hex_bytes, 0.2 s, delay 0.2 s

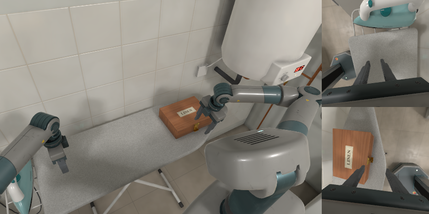R 278 829 737, -11 98 17, 51 20 -84, 80. L -336 836 479, 0 100 0, -51 0 86, 40. Base. Camera 1827, 6 70 71, 100 -8 0

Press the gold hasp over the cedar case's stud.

8027F57E67EF80180C600800800800800800800AFD800800800
